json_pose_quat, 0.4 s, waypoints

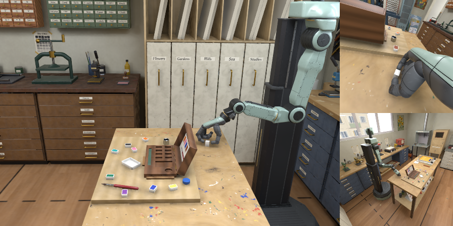R 143 -548 13, 31 -17 -93, -38 -92 4, 18, tips 22 30 129, 23 82 131, 8 52 90, -14 49 80. Base. Camera 1506 -884 713, -93 9 -35, 9 100 1
{"arm": {"position": [0.143, -0.548, 0.013], "rotation": [0.052, 0.965, -0.189, 0.173], "gripper": 0.018, "thumb": [0.022, 0.030, 0.129], "index": [0.023, 0.082, 0.131], "middle": [0.008, 0.052, 0.090], "ring": [-0.014, 0.049, 0.080]}, "base": [0.000, 0.000, 0.000]}

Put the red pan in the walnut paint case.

{"arm": {"position": [0.145, -0.548, 0.012], "rotation": [0.074, 0.936, -0.185, 0.290]}}
